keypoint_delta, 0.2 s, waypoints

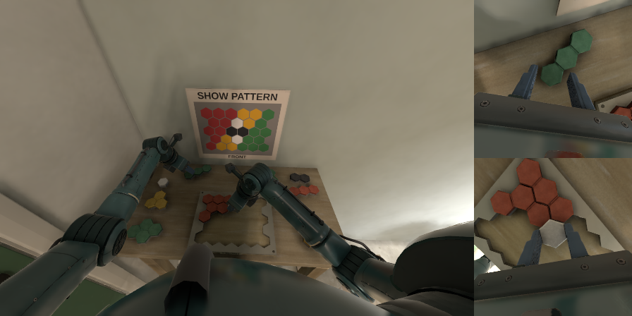R -9 545 336, -31 93 20, 54 0 84, 39. L -218 551 511, 24 90 37, 84 0 -54, 50. Base. Head -11 44. Camera 606, 0 69 72, 100 0 0

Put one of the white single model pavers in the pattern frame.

R501500499504500508494500494 L501500499 B500500500
